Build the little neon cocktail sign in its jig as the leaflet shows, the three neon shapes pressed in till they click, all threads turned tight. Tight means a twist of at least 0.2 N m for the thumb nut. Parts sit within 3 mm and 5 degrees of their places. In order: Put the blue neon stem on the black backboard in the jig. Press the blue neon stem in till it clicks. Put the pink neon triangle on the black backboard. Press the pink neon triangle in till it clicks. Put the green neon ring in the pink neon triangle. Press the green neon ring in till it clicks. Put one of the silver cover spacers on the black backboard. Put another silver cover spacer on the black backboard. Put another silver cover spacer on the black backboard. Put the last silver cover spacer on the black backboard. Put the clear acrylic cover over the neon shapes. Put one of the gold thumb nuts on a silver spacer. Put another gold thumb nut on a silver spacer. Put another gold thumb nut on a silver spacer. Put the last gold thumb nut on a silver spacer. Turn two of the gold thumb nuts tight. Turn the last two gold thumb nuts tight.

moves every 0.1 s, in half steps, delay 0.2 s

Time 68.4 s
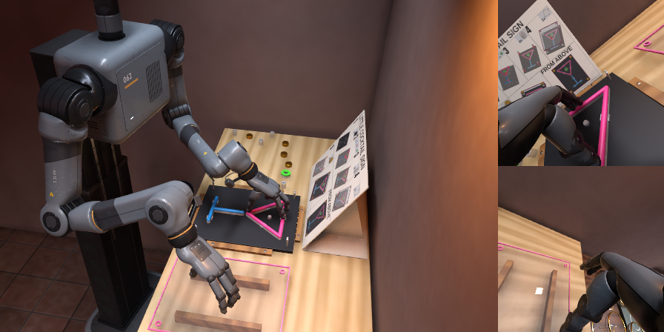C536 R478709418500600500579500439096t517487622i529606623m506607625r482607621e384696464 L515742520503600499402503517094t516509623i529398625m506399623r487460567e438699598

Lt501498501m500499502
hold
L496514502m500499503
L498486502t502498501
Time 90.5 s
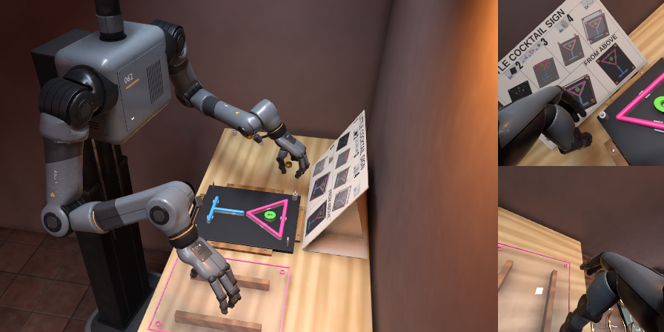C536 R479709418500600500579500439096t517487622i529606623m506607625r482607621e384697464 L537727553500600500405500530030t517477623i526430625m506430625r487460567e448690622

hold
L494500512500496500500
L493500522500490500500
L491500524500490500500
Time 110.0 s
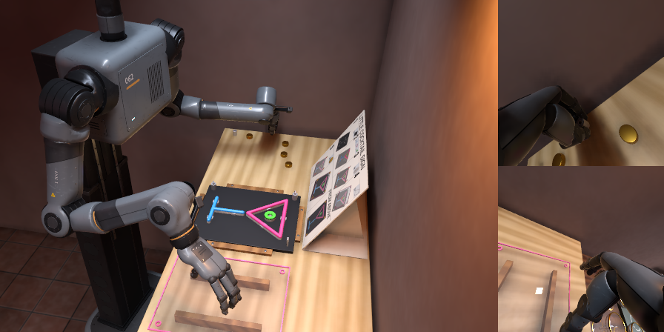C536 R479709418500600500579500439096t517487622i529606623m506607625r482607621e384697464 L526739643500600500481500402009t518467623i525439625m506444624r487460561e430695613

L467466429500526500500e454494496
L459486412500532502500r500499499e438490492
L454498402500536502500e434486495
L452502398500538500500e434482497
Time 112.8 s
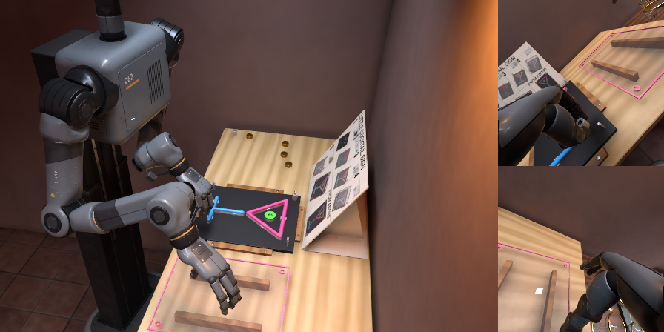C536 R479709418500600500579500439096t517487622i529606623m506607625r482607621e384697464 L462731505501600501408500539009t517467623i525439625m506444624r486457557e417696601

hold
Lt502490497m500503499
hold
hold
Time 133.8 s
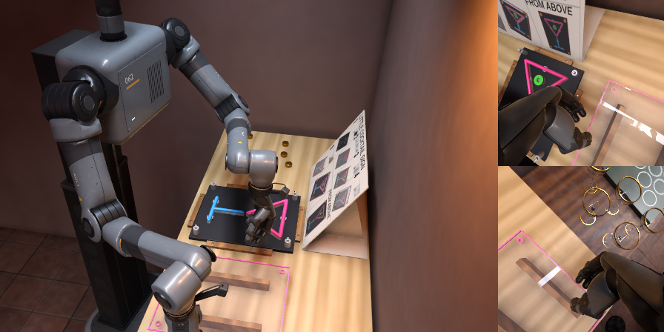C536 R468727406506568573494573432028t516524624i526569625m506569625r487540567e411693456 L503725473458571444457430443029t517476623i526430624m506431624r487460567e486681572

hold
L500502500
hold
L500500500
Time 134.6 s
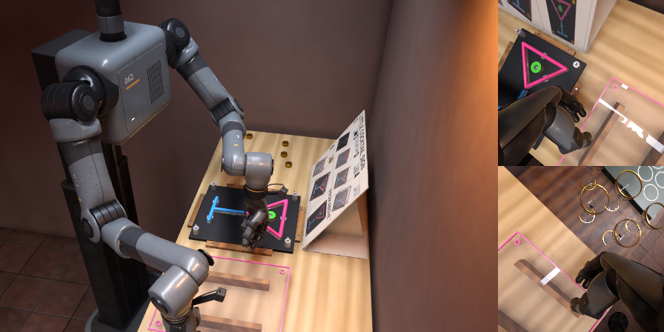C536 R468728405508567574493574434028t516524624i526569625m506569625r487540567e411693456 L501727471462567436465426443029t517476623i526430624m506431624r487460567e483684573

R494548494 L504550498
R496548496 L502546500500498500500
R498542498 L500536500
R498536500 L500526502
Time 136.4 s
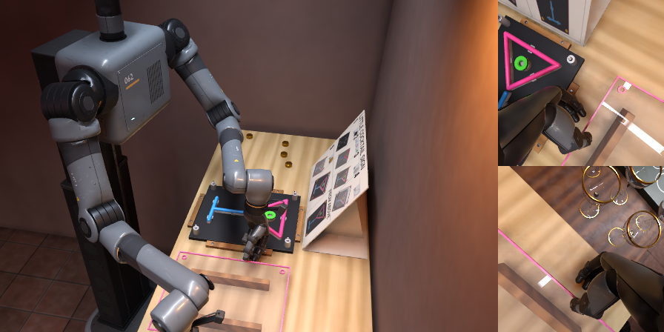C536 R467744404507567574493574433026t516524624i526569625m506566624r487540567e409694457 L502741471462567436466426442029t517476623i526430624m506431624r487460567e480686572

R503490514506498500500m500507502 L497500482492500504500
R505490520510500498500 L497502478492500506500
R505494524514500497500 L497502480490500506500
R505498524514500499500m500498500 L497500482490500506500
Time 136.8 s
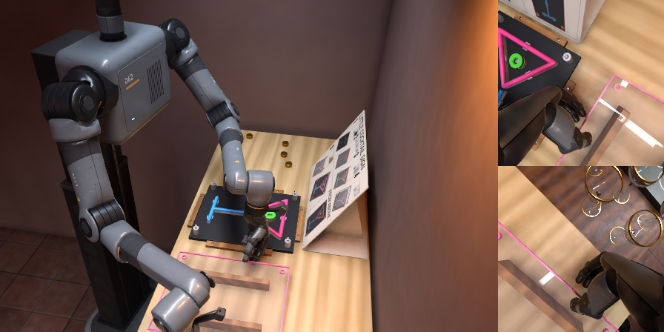C536 R467743406506566575494576435030t516524624i526569625m506572625r487540567e409694457 L501741469461564434467423445029t517476623i526430624m506431624r487460567e480686572

R503500522514500499500t500503500i500497500m500495499 L497500482490500504500t500498500i500501500m500503500
R503502514m500497499 L498502490494500502500t500499500i500499500m500501500
R500504504t501509498i500495499m500496498r500500498 L498504496t500493499i500503500m500503499r500500498
Rt500501500i500498500m500499500r500501500 Lt500498500m500502500r500499500
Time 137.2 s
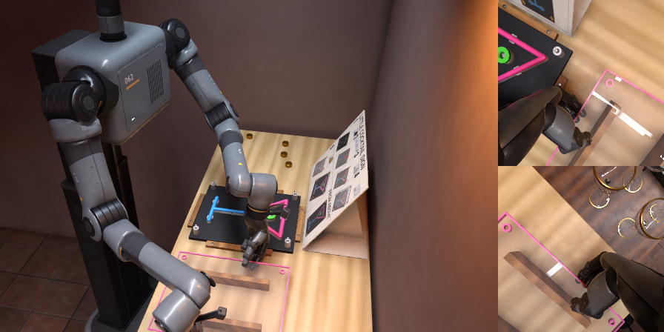C536 R468742411507558581495582443027t517526624i525568625m506570625r487540567e411694458 L501741465458558430470418451027t517475623i526431624m506432624r487460567e479686570

R500500500t501506499i500496499m500496499r500500499 Lt500495499i500502500m500503499r500500499
Rt500498501i500499500m500499501r500500501 L500500502t500501501m500501501r500500501
Rt500502500i500495500m500496500 Lt500498501i500503501m500504501
Rt500502501m500496501
Rt500503500i500496500m500495500 Lt500496500i500504500m500505500
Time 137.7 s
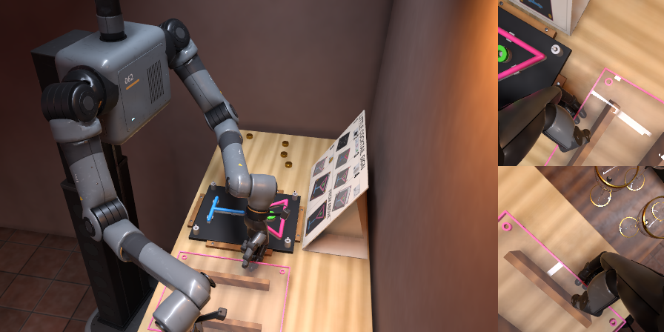C536 R468743411507557582495582443017t517531623i525563624m506566624r487540566e411694458 L501741464458557430471418451020t517471623i525433624m506435624r487460566e478686570

Rt500504500i500495500m500495500 Lt500495500i500500499m500506500
Rt500505500i500499500m500495500 Lt500495500m500501499
Rm500495500 Lt500496500i500499500
Rt500504500i500500499m500495500 Lt500495500i500499500m500500499
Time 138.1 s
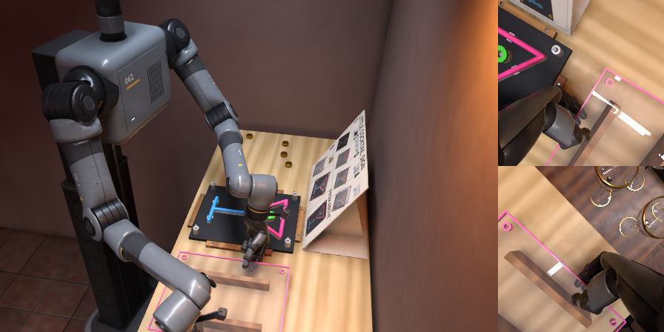C536 R468743411507557581495582443011t517533624i525560625m506561625r487540567e411694458 L501742465458558430471418451014t517468624i525435625m506439625r487460567e478686570

Rt499500500m500497500 Lt500495500
Rt500506498i500495499m500497498r500500499 Lt500495500
Rt501514495i499491498m500493496r500500497 Lt500495500
Rt502519493i499489497m500491495 Lt500496498i500502499m500504498
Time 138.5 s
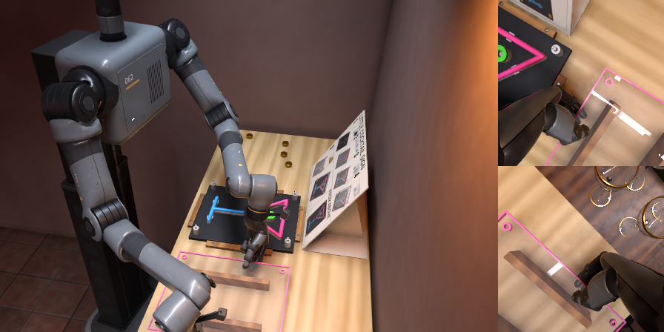C536 R468743411507557582495582443006t517536624i525560624m506558626r487540567e411694458 L501741465458558430471418451009t517462624i525434624m506438625r487460567e478686570

Rr500500497 Lt501490496i500505499m500507497r500500497
Rm500491495r500500497 Lt502484492i499509498m500511495
Rt503517493r500500497 Lr500500497
Rr500500497 Lt502486494r500500497
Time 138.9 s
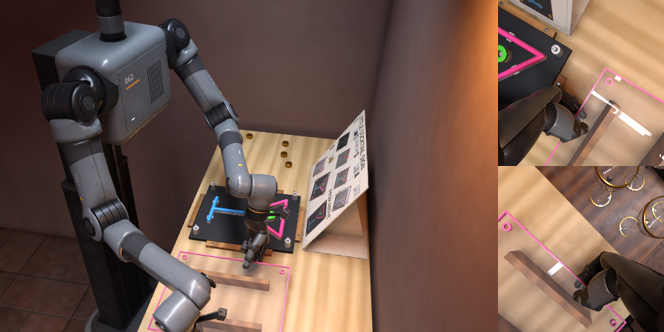C536 R468743411507557582495582443002t517539623i524558624m506557625r487540564e411694458 L501741464458557430471418451005t517458623i525435624m506438625r487460566e478686570

Rr500500497 Lm500510496r500500497
Lr500500497
Ri499490496r500501498 Lr500500497
hold
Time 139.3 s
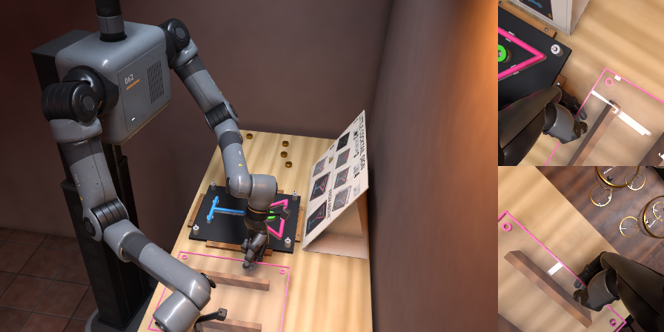C536 R468743411507557582495582443001t517539623i524558624m506557624r487540560e411694458 L501742464458557429471418451002t517457622i525437624m506439624r487460562e478686570

Lr500499497
R500488500r500501499 L500488500e508494502
R500468500 L500468500e512492506
R500454504 L502454504m500510495r500499499
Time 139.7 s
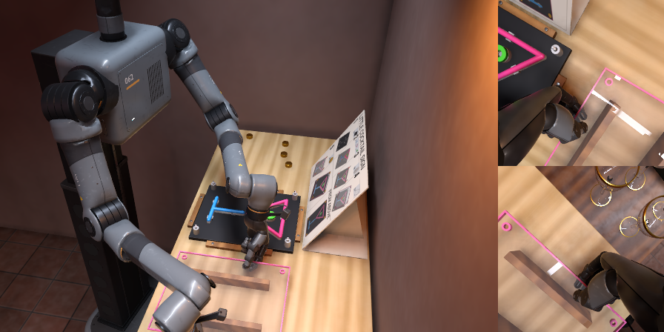C536 R468743411507557582495582443001t517539623i524557624m506557624r487541558e411694458 L501742464458557429471418451002t517457622i525437624m506440625r487459559e478686570

R500450510500500500500i499491497m500490495r500501499e492500496 L502450510
R505456524e470502489 L505454524
R508466544e449504488 L508464544
R509478566e442506494 L510478564
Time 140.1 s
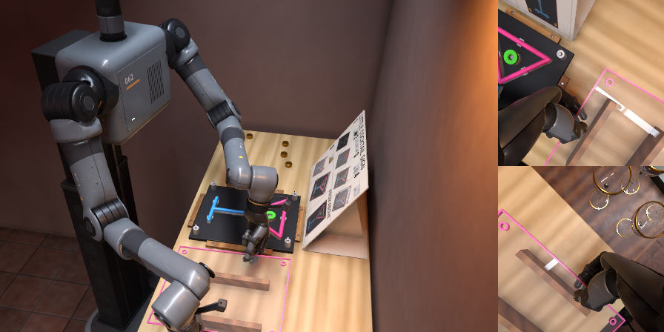C536 R469733413508557582495582443001t517539623i524557624m506557624r486542557e408694458 L501732466458557429471418451002t517457622i525438623m506439625r487458557e481685573

R511490582e442504500 L513490580
R514498590e444502500 L515496587
R514500590e448498494 L515500587
R513500590e451494488 L515500587
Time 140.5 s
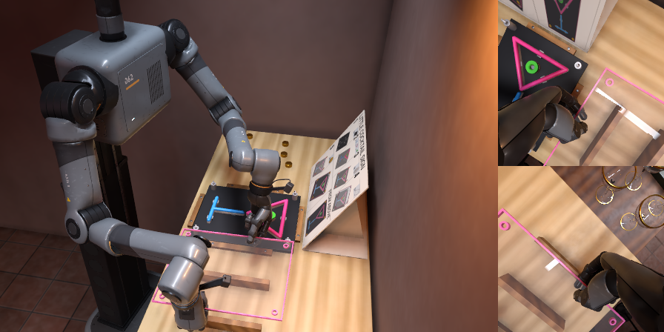C536 R471730424507557582495582443001t517539623i524557624m506557624r486543557e399695457 L503728478459558429470418451002t517457622i525438623m506439625r487458557e481687583

R513500590e457490480 L515500585
R513500588e465484473 L513500586
R513500588502500500500e475484473 L513500588t503487495r500499500
R513500590e490494492 L515500587
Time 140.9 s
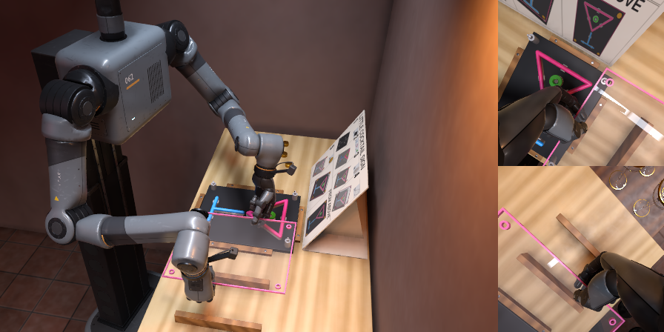C536 R474730444507558581495582443001t517539623i524557624m506557624r486543557e389694455 L507728497459557429470418451002t516457622i525438623m506439625r487458557e478687599

R513500590e501508514 L517502587
R515498587e507512526 L515500587500500502500
R515498587e511514528 L515500587
R513498588 L515500585
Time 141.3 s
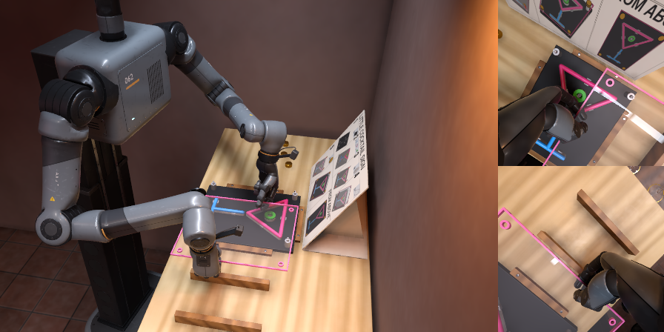C536 R478730465508557582495582443001t517539623i524557624m506557624r486543557e386694455 L511729518458557429470418451002t517457622i525438623m506439625r486457557e473683618

R513500588 L515500585
R513500584 L515500583
R513500580 L513502580
R510506564 L510510564
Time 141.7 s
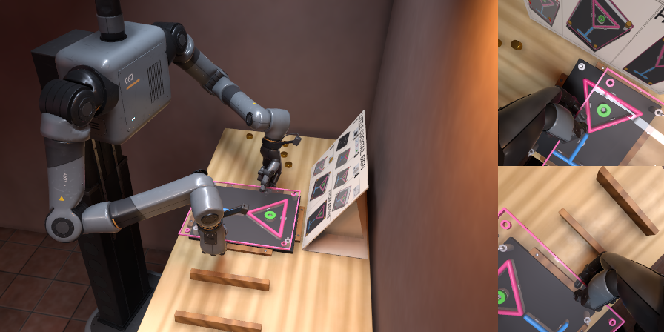C536 R481730481508557582495582444001t517540623i524557624m506557624r486543557e388696459 L514729534458557429471418451002t517457622i525438623m506439625r486457557e468679627

R507518538 L507520538
R503520516 L503520516
hold
hold
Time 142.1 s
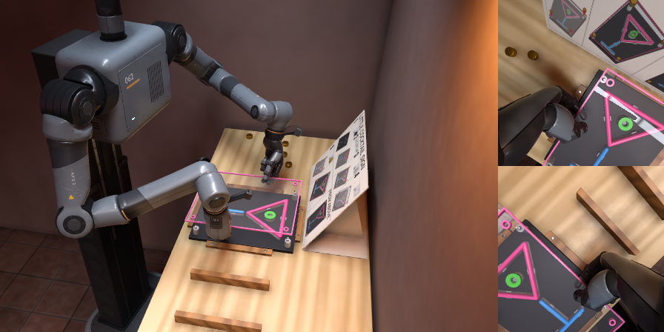C536 R484732495508557582495582443001t517540623i524557624m506557624r486543557e391698464 L516731548458557429471418451002t517457622i525438623m506439625r486457557e464676634

R498500500498500500500
Rt504516494m500489495
L500500502
R500498500
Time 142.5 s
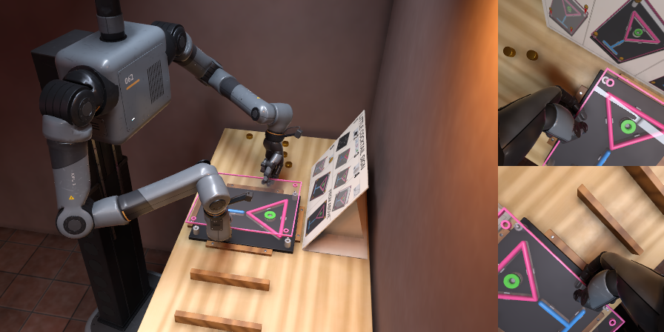C536 R483734495508557582495582443001t517540623i524557624m506557624r486543557e391698465 L516732548458557430471418451002t517457622i525438623m506439625r486457557e464676634

hold
hold
R504506498500500502500 L500506498502498500500
R508514496500498504500 L502514498504498502500
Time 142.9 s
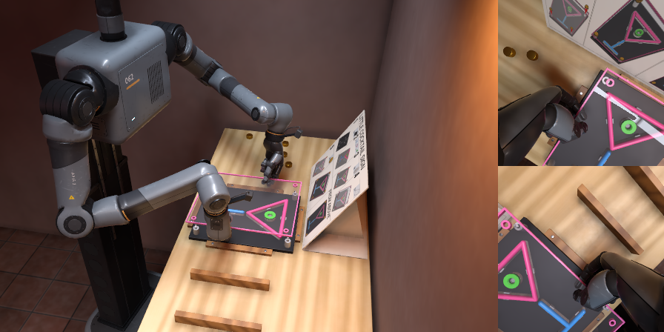C536 R483734495508557582495582443001t517539623i524557624m506557625r486543557e391698465 L516732548458557429471418451002t517457622i525438623m506439625r486457557e464676634

R510520494502496504500 L502518498504498504500
R510518494 L502516498502496504500
R506510496500498502500 L500510498t503488495m500511494
hold
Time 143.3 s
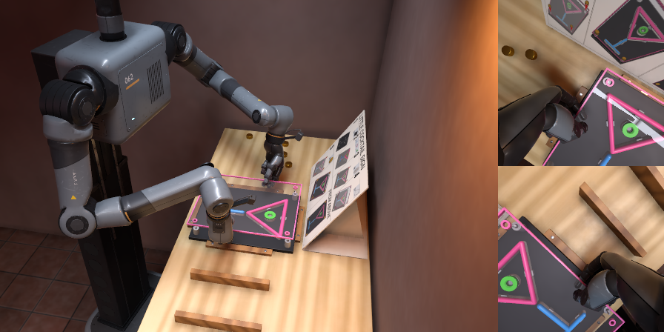C536 R485737495505556583494583444001t517539623i524557624m506557625r486543557e393698464 L517735548458557430473418449002t517457622i525438623m506439625r486457557e465677633

L498498500502500498500
hold
hold
hold
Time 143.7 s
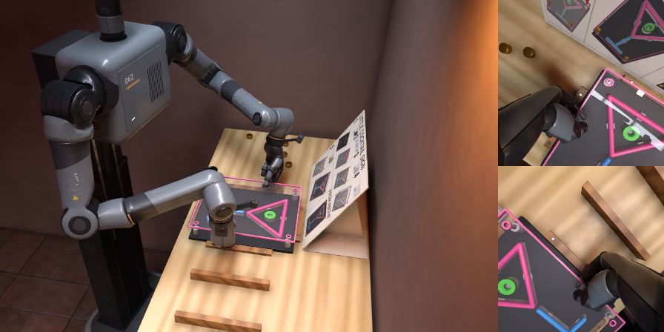C536 R485738494504556583494583445001t517539623i524557624m506557625r486543557e394698464 L517736548458557429474418449002t517457622i525438623m506440624r486457557e464677633

hold
R496504502498502498500 L498502500
R496508502498502496500 L498506500500502496500
R496512502 L498510500
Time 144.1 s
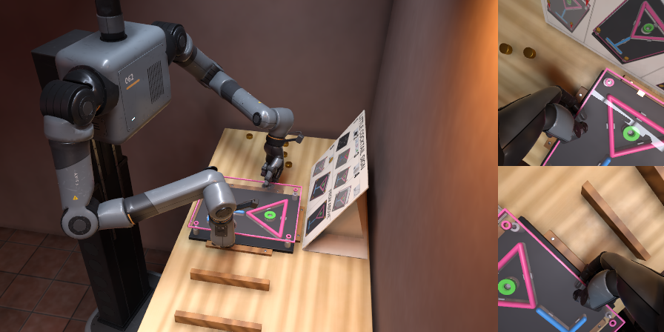C536 R486738494504556583494583445001t517539623i524557624m506557625r486543557e394698464 L517736548459558430474418449002t517457622i525438623m506440624r486457557e464677633

R498514500 L498514500
R500516500 L500516500
R502514500 L500516500
R500508500
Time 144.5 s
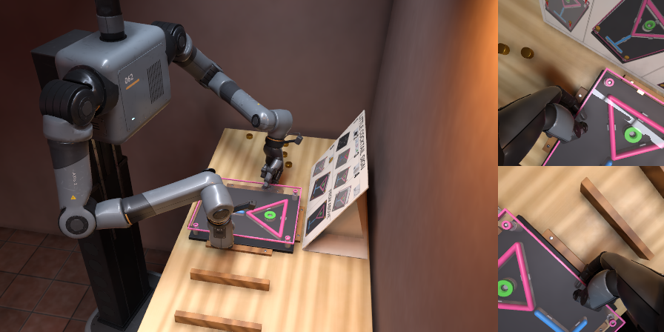C536 R485741494506556583495583444001t517539623i524557624m506556625r486543557e392698464 L517739548459558430472418450002t517457622i525438623m506440624r486457557e464677633

L498502500
hold
hold
hold
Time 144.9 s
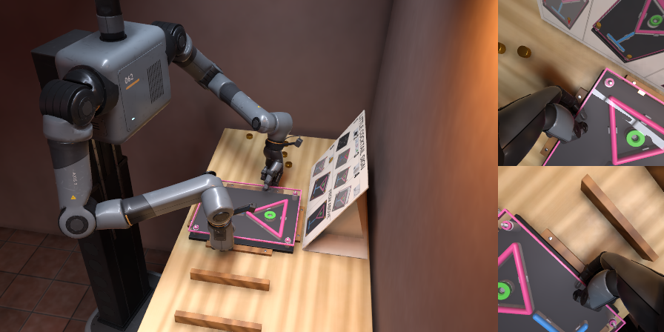C536 R485742494506556583495583444001t517539623i524557624m506556624r486543557e392698464 L517741548459558429472418450002t517457622i525438623m506440624r486457557e464678632

Rt501509497i500496499m500495497 Lt501494498i500503499m500505498
R498500498t500501500i500500501m500499500 L500500502t500499500i500500501m500501500
R498498488496500500500t500499500i500501500m500501500 L502498512504500498500t500501500i500499500m500499500
R495496474492500500500t500499500i500501500m500502500 L505496524508500496500t500501500i500498500m500498500
R493492466488500502500t500499499i500502499m500502499 L505492532510500496500t500501499i500498499m500498499
R493484468486500503500t500498499i500503499m500502499 L505486532512500496500t500502499i500497500m500498499
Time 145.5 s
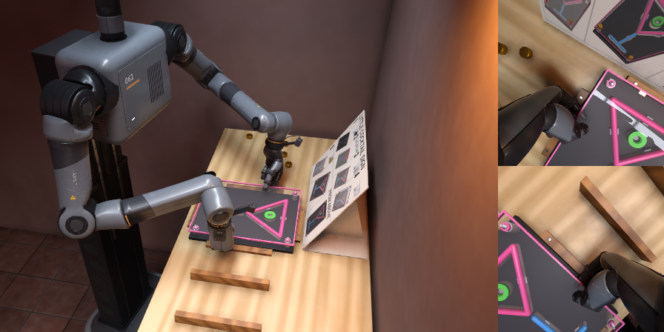C536 R485742492506558581495581442005t517536624i525559625m506558625r486543557e392697463 L517740550460560431471420448006t517460623i525437624m506438625r486457557e463677633

R495466474482500501500t500494500i501506500m500506500r500499504 L505468526516500491500t500502500i500497500
R495450476478498501500t500496500i500503500m500503500r500499505e509492476 L505452522520502489500t500508501i500496501r500501504
R491448470474492501500t500492501i501507501m500508501r500499505 L503452520523506485500t500514502i501491501m500493501r500502506
R489456462470484501500t500488500i501511500m500511500r500499505 L503460520525512483500t500517501i501489501m500490501r500503507
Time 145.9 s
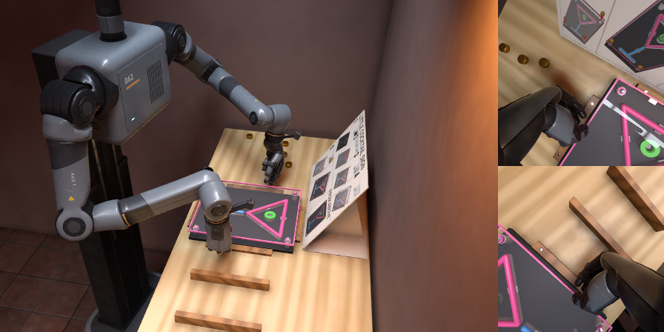C536 R483737486505567574494575434013t517533623i525563624m506562624r487542559e392697461 L518736556463568437467427440010t517461622i525434624m506436624r486457557e463674636

R486466454470480501500r500499505 L501474518525516483500i501492500r500502506
R484476451472478499500t500492500r500499504 L501486518525518483500t500508500i500497500
R484480451474476497500 L499492518525518483500i500502500
R482480451474474497500m500501500 L499492518523518483500i500503500r500500501
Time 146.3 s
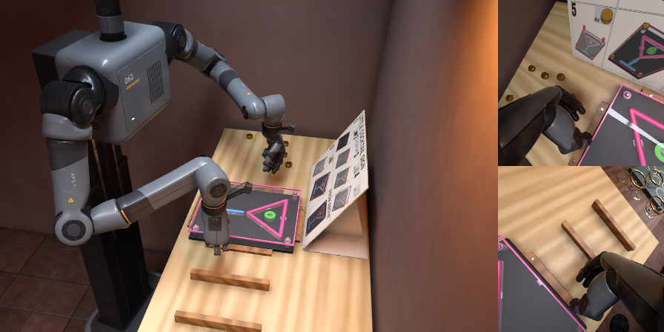C536 R480729477497581558502558419034t517522623i526573624m506572625r487541565e394694454 L519729561467583454453444432037t517478624i526423625m506427625r487460565e467669638

R480480453474476497500 L499492520523518481500
R482480453474476495500 L499492518521520479500e510478510
R482480453474476493500 L497494518521520479500
R480480451474476491500 L497494520521518477500
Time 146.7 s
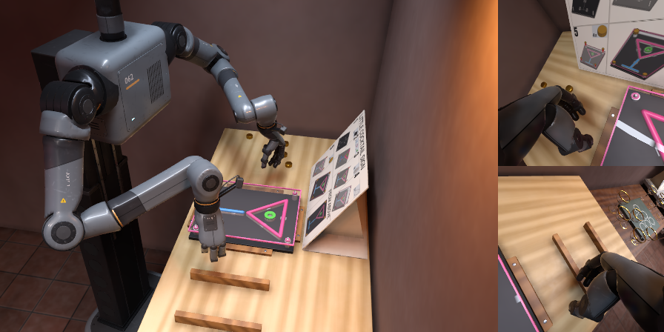C536 R476725466490591540519541411038t517519623i526574624m506574625r487540566e391689445 L519728566475593474437464431038t517480624i526426625m506426625r487460566e469666639

R480480451476476489500e460456458 L497494520519518477500
R480480451476476489500e456452458 L497494520517518477500
R478482453475476487500e451450464 L497496518515518477500
R480484455477478487500e449450470 L497496516513516479500
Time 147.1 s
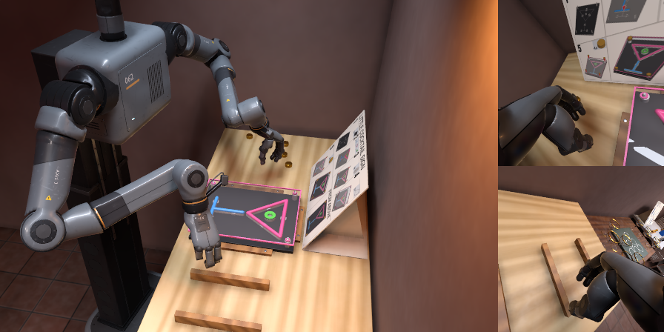C536 R472720454491598520538521410038t517519623i526574624m506574625r487540566e384681436 L519726571489599491423486437038t517480624i526426625m506426625r487460566e470662642

R489488472488488492500 L498498508508510488500
R496496490496496498500
hold
R502502500500500500500 L502500500
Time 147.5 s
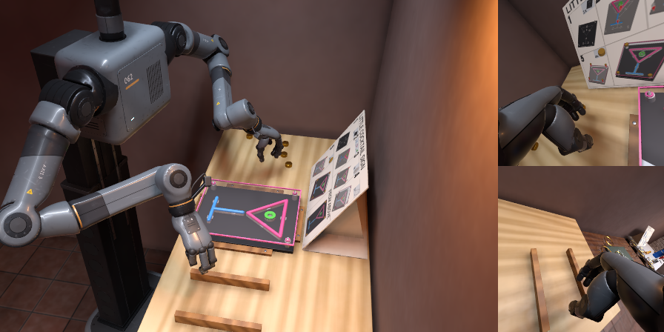C536 R469717446496600506550507414038t517519623i526574624m506574625r487540566e375672429 L519726574500600500417500444038t517480624i526426625m506426625r487460566e469660644

hold
hold
L502498496
L512496488498504498500e496516492
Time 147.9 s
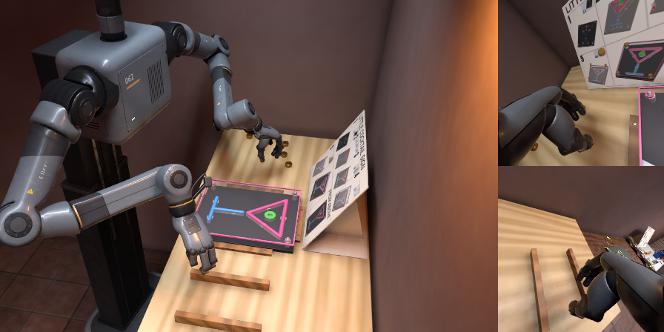C536 R469717446496600506551507414038t517519623i526574624m506574625r487540566e375672429 L519726573500600499417500444038t517480624i526426625m506426625r487460566e469660644

L523494475494508498500e487532486
L533490467492508496500e481546481
L545484464490510492500e475556473
L553480470490510490500e465564465
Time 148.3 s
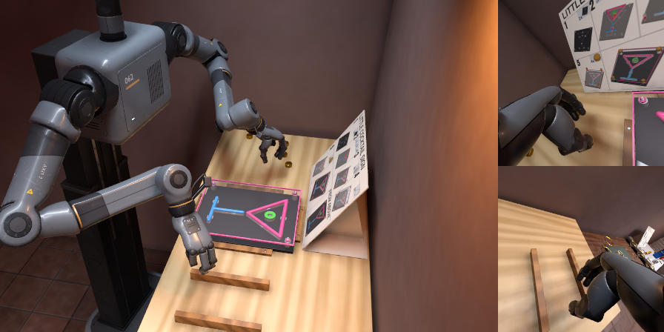C536 R469718446496600506551507414038t517519623i526574624m506574625r487540566e375672429 L522725570501600497415499447038t517480624i526426625m506426625r487460566e468663642

L559480486492506490500e456570458
L560486506496504492500e448572450
L557494528500500494500e440570444
L548504550502496496500e436562440
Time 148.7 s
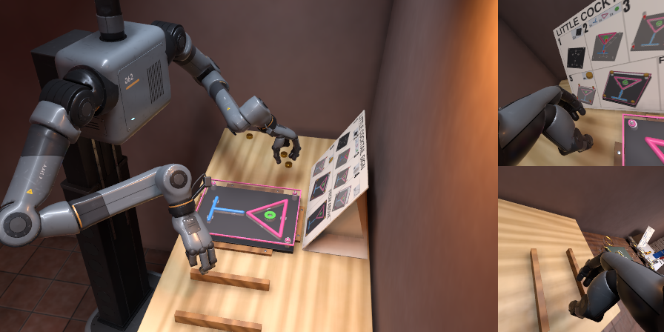C536 R469717446496600506550507414038t517519623i526574624m506574625r487540566e375671429 L534721565506599490412501452038t517481624i526426625m506426625r487460566e461676635

L535518569504492500500e434554441
L517530581508490504500e436546440
L503538584510490506500e440536444
L491540578510492508500e448526452
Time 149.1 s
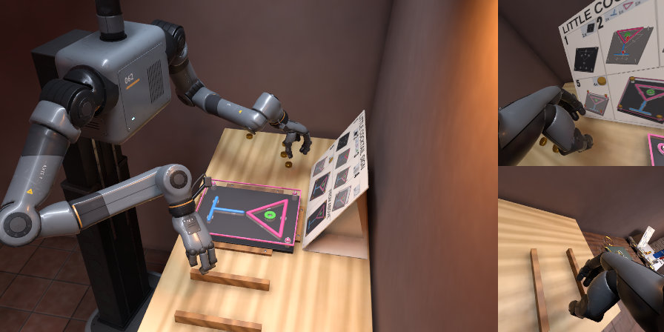C536 R469718446496600506550507414038t517519623i526574624m506574625r487540566e375671429 L543722576507599492414502450038t517481624i526426625m506426625r487460566e448690623

L484538565508494508500e460518462
L486528545506494508500e473510473
L491516526e487504484
hold
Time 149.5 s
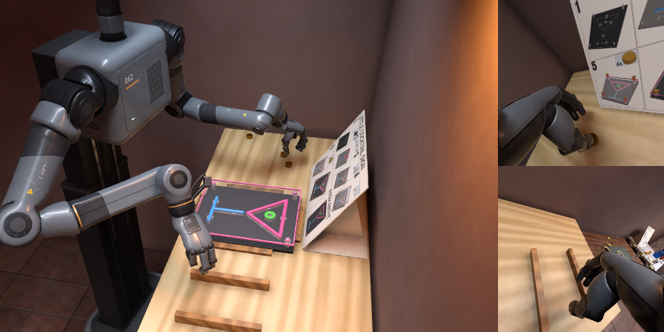C536 R469718446496600506550507414038t517519623i526574624m506574625r487540566e375672429 L541731592501600498416500445038t517481624i526426625m506426625r487460566e437696613

L500500502502500500500
hold
hold
L492526498
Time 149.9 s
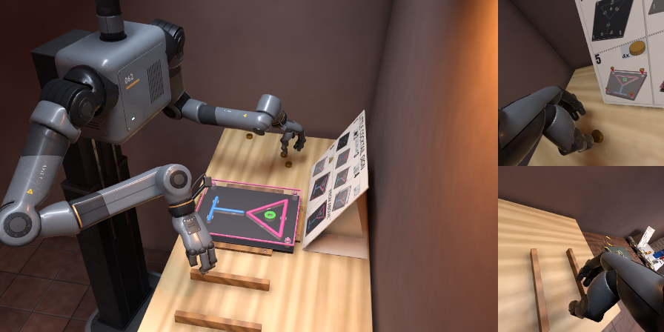C536 R469718446496600506550507414038t517519623i526574624m506574625r487540566e375671429 L541732594500600500417500444038t517481624i526426625m506426625r487460566e436696611

L484552497
L486562499
L492556500
L498546500
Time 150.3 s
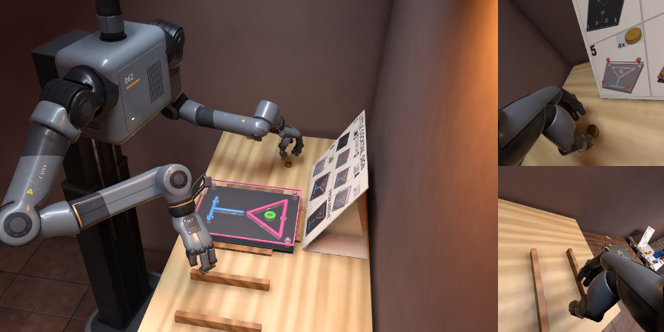C536 R469718446496600506550507414038t517519623i526574624m506574625r487540566e375671429 L539739594500600500417500444038t517481624i526426625m506426625r487460566e433696610

L500532500
L500516500
hold
L498504498
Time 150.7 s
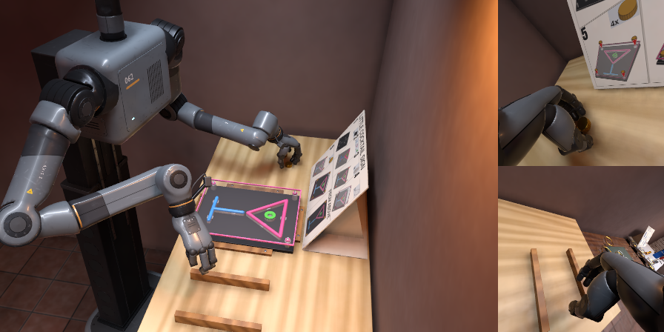C536 R469717446496600506550507414038t517519623i526574624m506574625r487540566e375671429 L538747594500600500417500444038t517481624i526426624m506426625r487460566e432696609

hold
Lt500497500i500502500m500503500
Lt500495500i500504500m500505500
hold
Lt500495500i500504500m500505500
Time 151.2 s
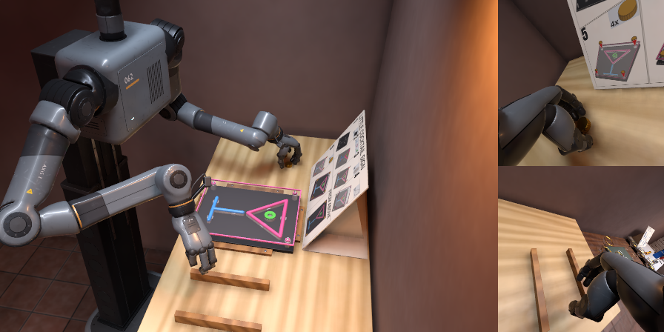C536 R469717446496600506551507414038t517519623i526574624m506574625r487540566e375671429 L538747594500600500417500444035t516479624i526427625m506428625r487460566e432697609

Lt501495500i500504500m500505500
Lt501495500i500504500m500505500
Lt501494500i500505500m500505500
Lt501494500i500505500m500505500
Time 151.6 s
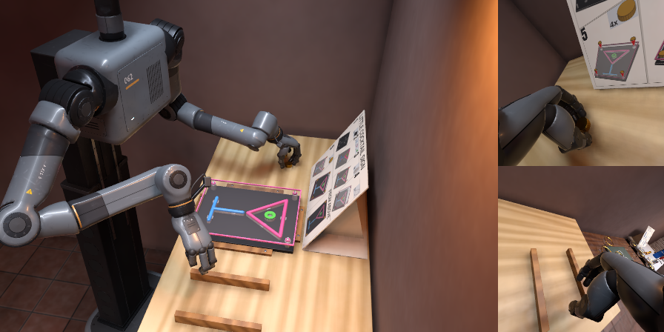C536 R469717446496600506550507414038t517519623i526574624m506574625r487540566e375671429 L538747594500600500417500444027t516476624i525432625m506434625r487460566e432697609

Lt500493499i500505500m500505500
Lt500492499i500505500m500505500
Lt501496499i500501500m500501500
Lt501491498i500502499m500502498
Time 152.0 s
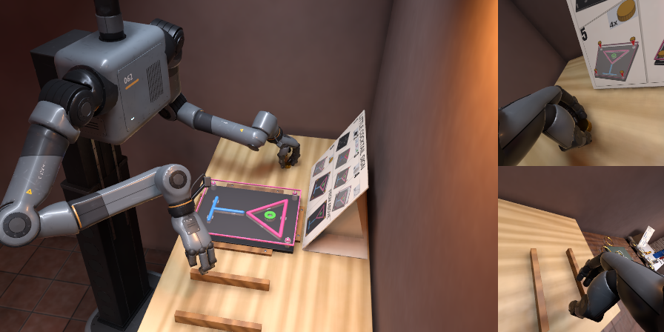C536 R469717446496600506550507414038t517519623i526574624m506574625r487540566e375671429 L538747593500600500417500444020t516474624i525436625m506439625r487460566e432697609

Lt502486496i500504498m500504497r500500497
Lt502483496i500506498m500506497
L500500502t502485496r500500497
L500474502r500500497
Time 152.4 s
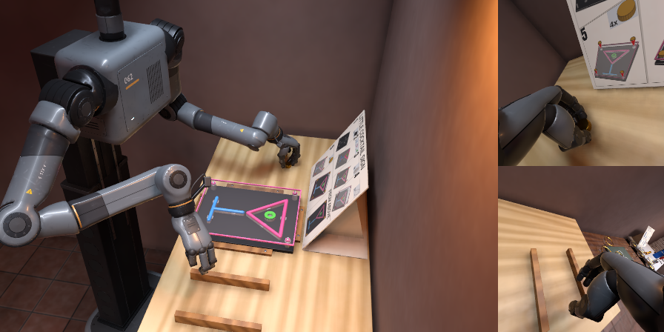C536 R469717446496600506550507414038t517519623i526574624m506574625r487540566e375671429 L538747594500600500417500444018t516472624i525436624m506439624r487460565e432697609

L500444502r500500497
L498426498r500500497e504496510
L494426492500504500500e504496512
L477438473500512500500t501487497i499507498r500499497e490498508
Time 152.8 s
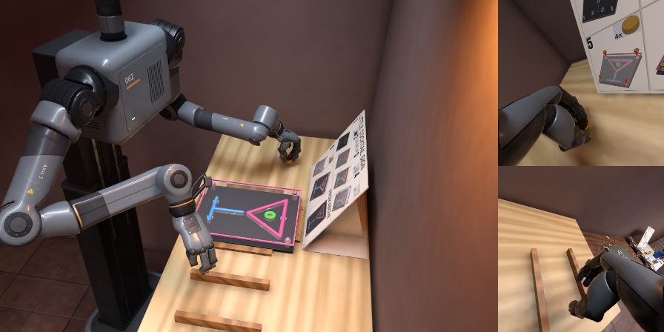C536 R470717446496600506550507414038t517519623i526574624m506574625r487540566e375671429 L538740594500600500417500444017t517471623i525436624m506439624r487460561e432696610

L460456452500520500500e474496507
L443478432500528500500e462492509
L433494421500534500500r500499499
L429502415500536500500
